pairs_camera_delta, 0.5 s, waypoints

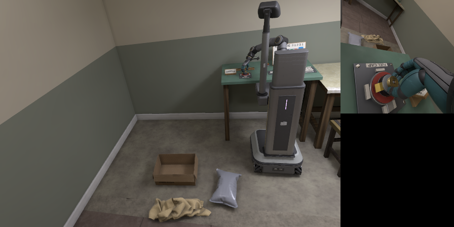R 767 -434 2205, 12 85 51, -91 30 -29, 21, tips 11 21 104, 20 55 105, 5 55 105. Base. Camera 948, -16 -84 -52

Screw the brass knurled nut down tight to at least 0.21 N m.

position x=+1 y=+1 z=-1 rotation rx=+10.8 ry=+57.9 rz=+35.5 grip=-14 thumb thumb_x=+3 thumb_y=+10 thumb_z=-2 index index_x=-1 index_y=-6 index_z=-2 middle middle_x=+0 middle_y=-4 middle_z=-2 | base forward=+1 left=+0 turn_left=+0.0
